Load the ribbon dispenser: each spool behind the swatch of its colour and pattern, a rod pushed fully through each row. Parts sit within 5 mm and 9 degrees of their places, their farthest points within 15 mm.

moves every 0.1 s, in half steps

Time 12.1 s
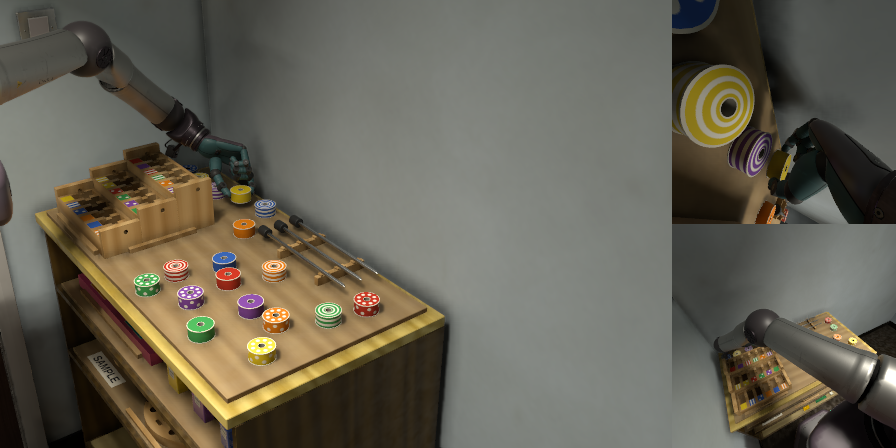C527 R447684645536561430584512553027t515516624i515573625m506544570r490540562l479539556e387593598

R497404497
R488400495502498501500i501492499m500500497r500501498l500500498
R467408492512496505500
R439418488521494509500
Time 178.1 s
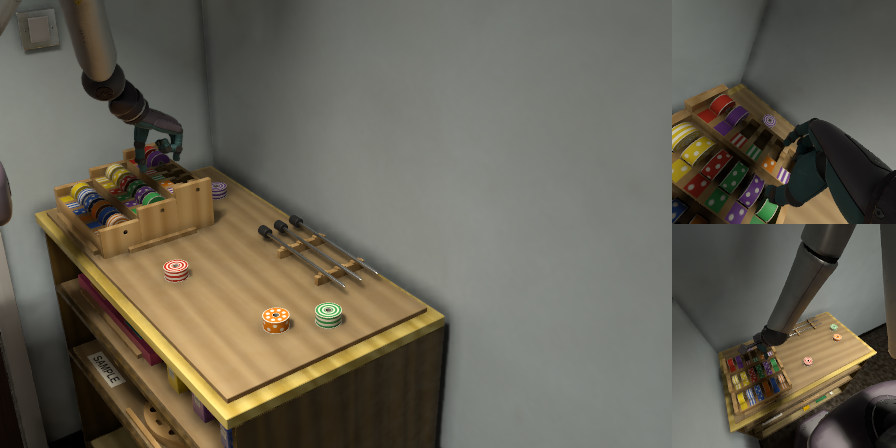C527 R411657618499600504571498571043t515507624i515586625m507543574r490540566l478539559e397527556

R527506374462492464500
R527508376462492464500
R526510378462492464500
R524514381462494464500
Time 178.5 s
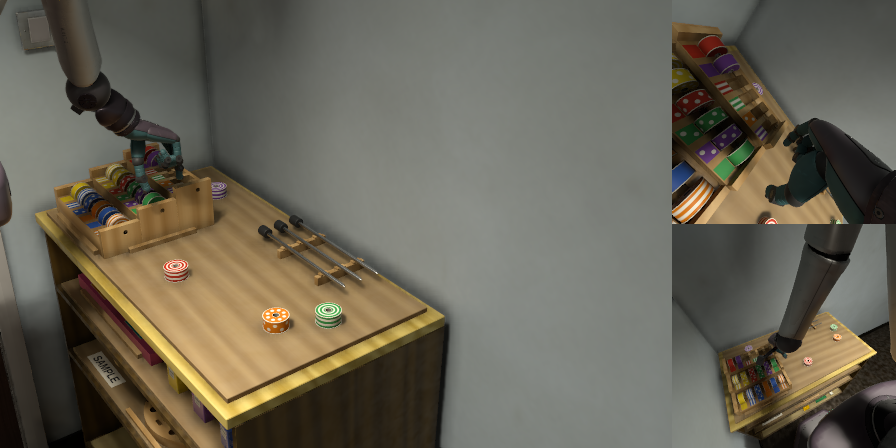C527 R416659598518597484567499574043t515507624i515586625m507543574r490540566l478539559e390524557

R523518383462494464500
R522522388463494466500
R521528394465492465500
R520536405465492465500
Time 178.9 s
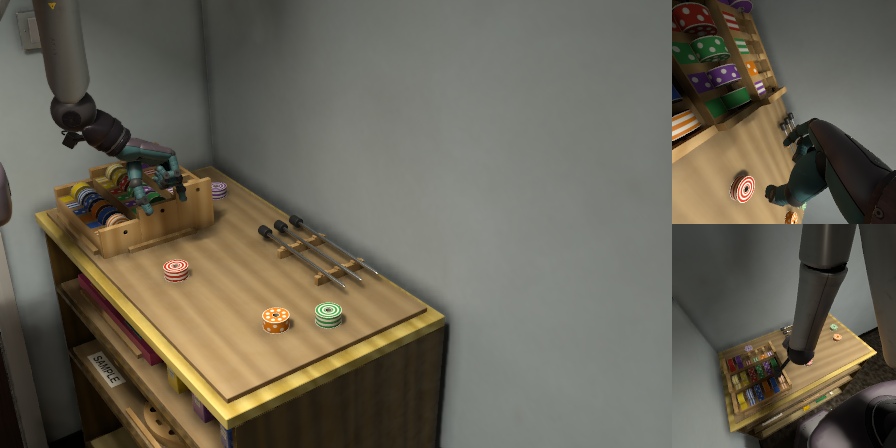C527 R421662580537587467564502576043t515507624i515586625m507543574r490540566l478539559e389527563

R516548416464492463500
R512562433465494465500e522612598
R506574451465494467500e515632603
R503580470470494470500
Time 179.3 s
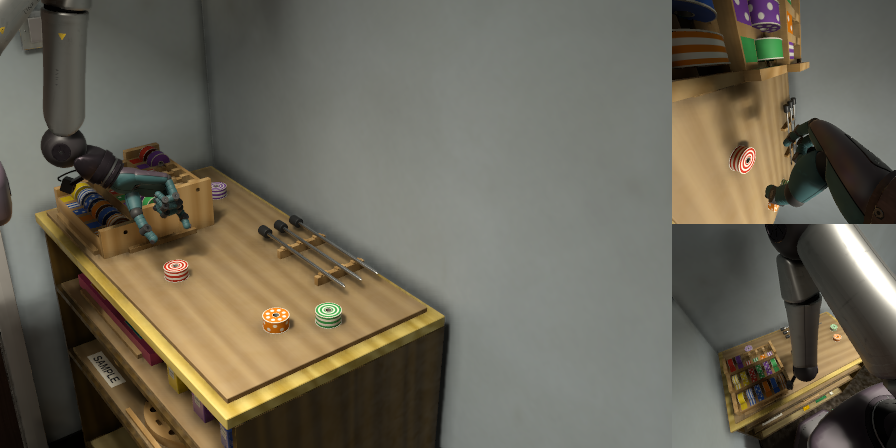C527 R423672569553571453562505578043t515507624i515586625m507543574r490540566l478539559e393542577

R499580486475494473500
R496566493481496480500
R495550495486498485500
R497530497492498492500
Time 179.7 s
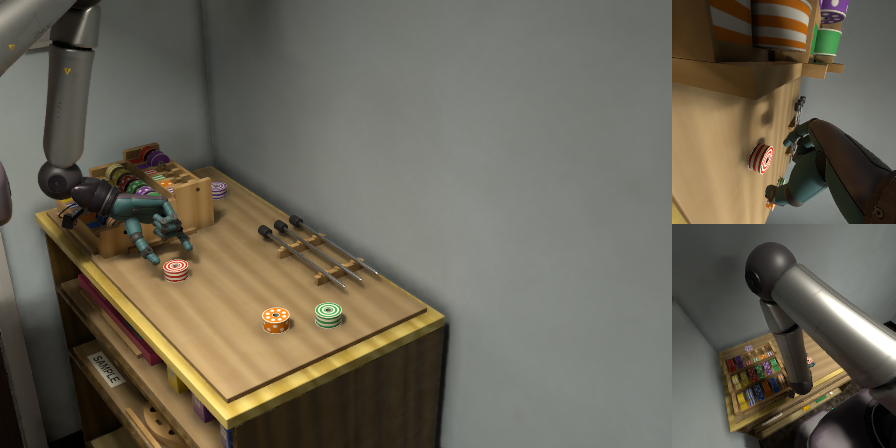C527 R423681568561559447561507579043t515507624i515586625m507543574r490540566l478539559e391561590

R500516498
hold
hold
hold
R500518500t500505500i500495500
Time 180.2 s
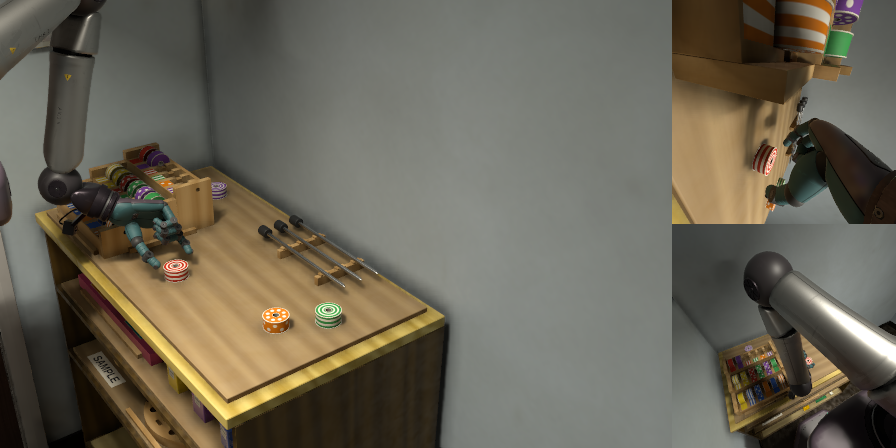C527 R424683568562557447561507579043t515507624i515586625m507543574r490540566l478539559e391564591

R500534500
R500540498i500495500
R500532498t500504500i500495500
R500520498i500495500
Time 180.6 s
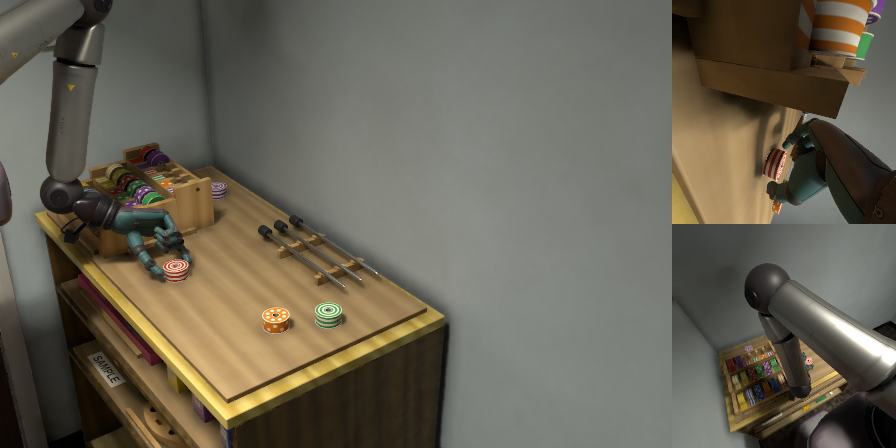C527 R424687568562557447561507579036t515511624i515581626m507543574r490540566l478539559e391570593

Rt501503500i500495500
Rt501504500i500495500
Rt500504500i500495500
Rt500504500i500495500
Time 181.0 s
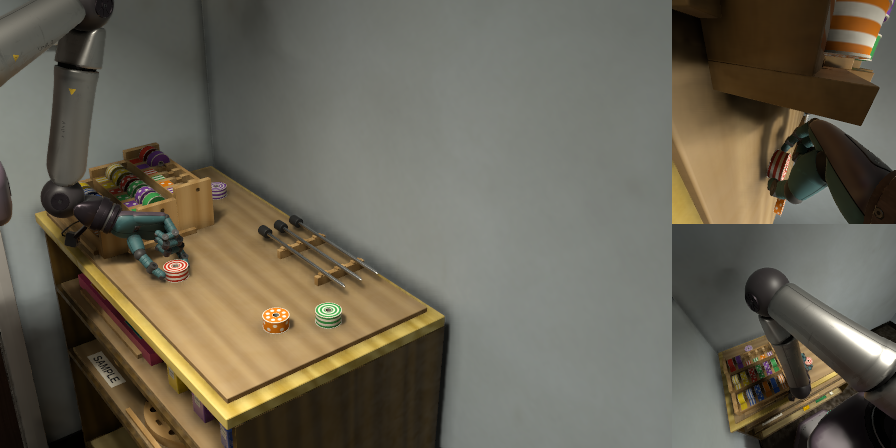C527 R424689568562557447561507579028t515516624i515574626m507543574r490540566l478539559e392571593

Rt500501500i500498500
Rt500506499i500494499m500500498r500500498l501500499
R500496498m500500497r500500497l501500497
R500486498t500508499i501492498m500500497
R500470498m500500497r500500497l500500497
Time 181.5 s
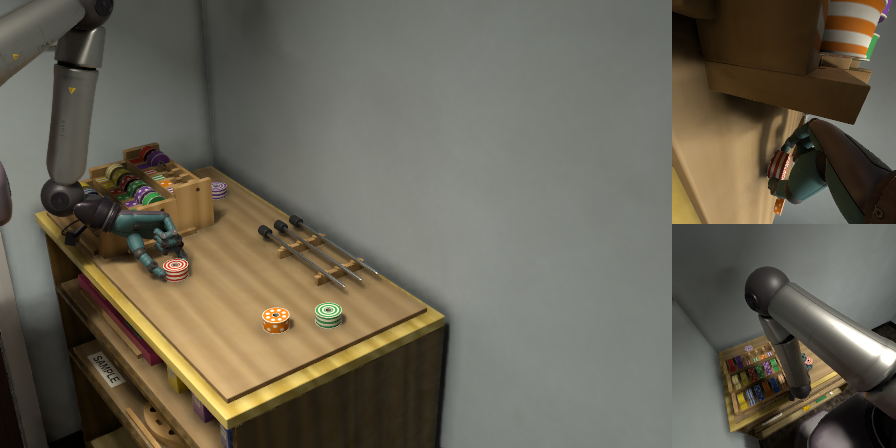C527 R424689568562558447561507579026t515517624i515573625m507544571r490540563l479539557e391570593

R499444496505502505500i501493499m500500497r500500497
R501422496511504512500m500500497l500501498
R501404498519506518500m500500497r500501498e513366427
R500400502522506523500
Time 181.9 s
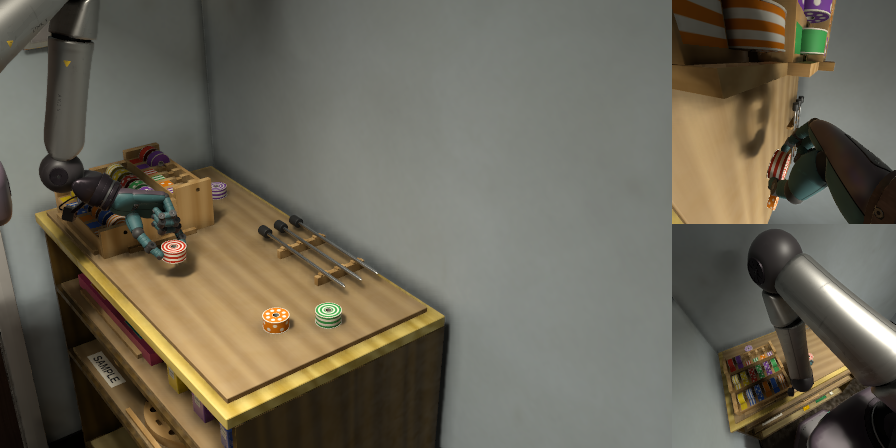C527 R424679568559563449562506578026t515517624i515573625m507544568r490540560l479540554e392557587

R498406519527506526500
R495416538529506528500m500501499r500501498l500501499
R491428562532506531500
R487438581533508533500
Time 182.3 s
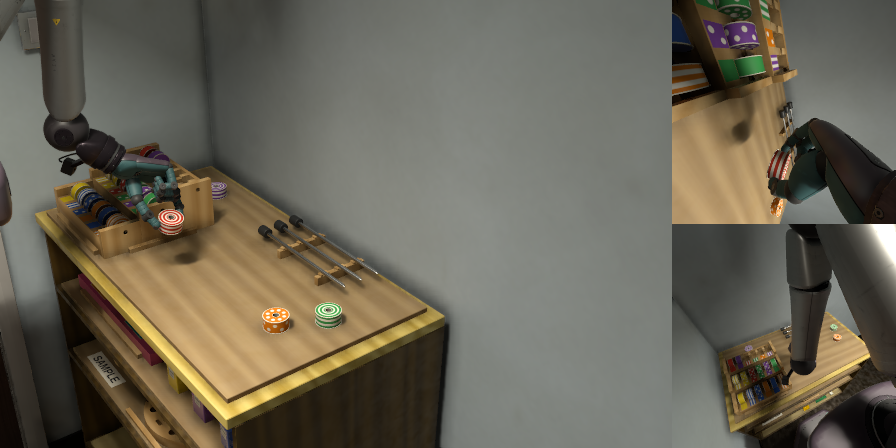C527 R422664576544580460564503577027t515517624i515572625m507544566r490541558l478541553e391535572

R485448596535508535500
R483454607535508535500
R479460614535508535500
R480464618535508535500
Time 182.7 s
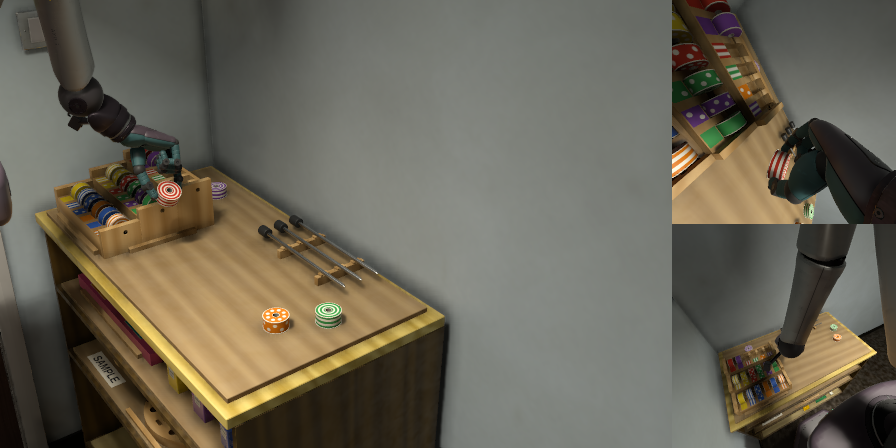C527 R419658593526593474567501574027t515517624i515572625m507544566r490542558l478541553e387524561

R479470623538508536500
R479474625538508536500
R479476625538508536500e524508488
R479478623537508534500e533516492
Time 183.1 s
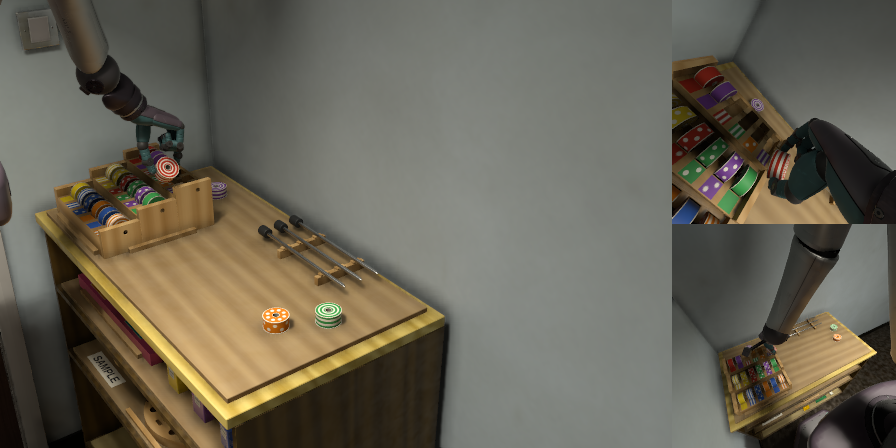C527 R415654614506600493570500571027t515517624i515573625m507544566r490542558l478541553e387523559

R478480621535508535500e542524496
R479484616535508535500e551530498
R481488606533506533500e557538498
R484492593532506529500e563544495
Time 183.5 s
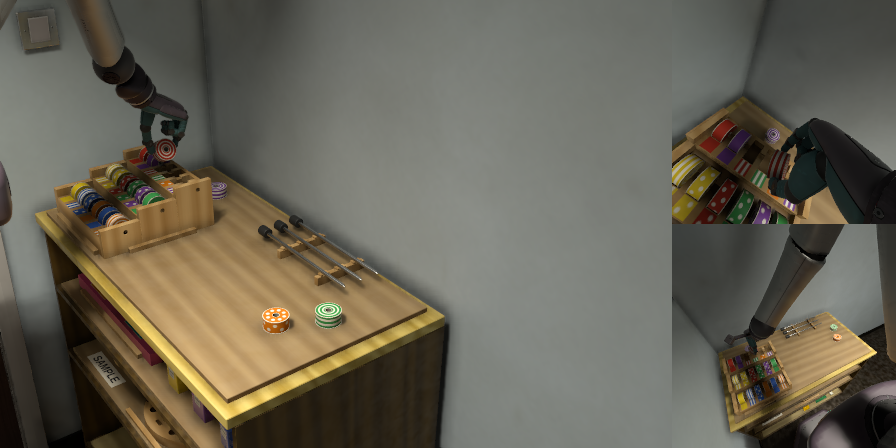C527 R411652633488599511573501568027t515517624i515573625m507544566r490542558l478541553e394527559

R488500575527506526500e566548492
R491508556524506523500
R496524534521504518500
R499536515518504514500
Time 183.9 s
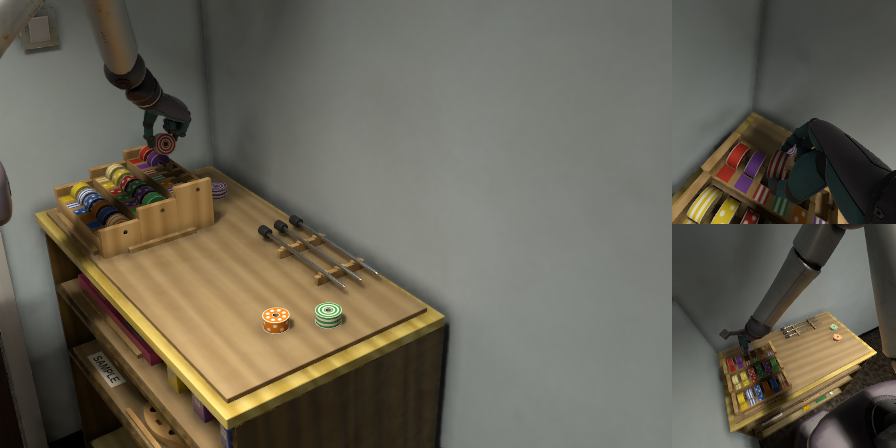C527 R409654643477594524575501566027t515517624i515573625m507544566r490542558l478541553e405535557

R499540502513502511500
R498536499
R498524499
R500512498502502501500t502507499
